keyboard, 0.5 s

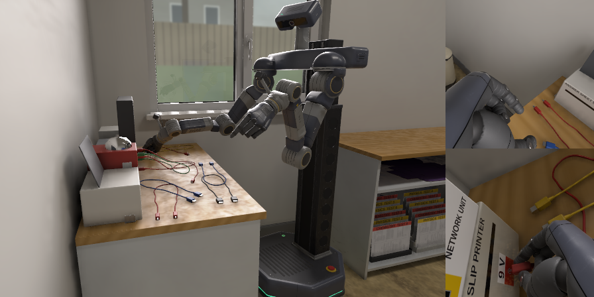R -429 376 1511, -83 50 -25, -9 33 94, 0, tips 4 47 119, 16 64 126, 7 45 63, -10 43 56, -22 42 51. L 39 179 955, -72 68 14, 20 1 98, 19, tips 15 -23 124, 15 -71 125, 6 -43 74, -10 -40 66, -22 -39 59. Base. Camera 1175, 0 23 97, 100 0 0

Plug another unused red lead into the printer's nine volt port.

R> d5 f1 w4 e1 l1 z12 thumb -1 -45 18 index -9 40 20 middle 0 -1 9 ring 1 -3 9 little 1 -2 7 B 0 0 0.1
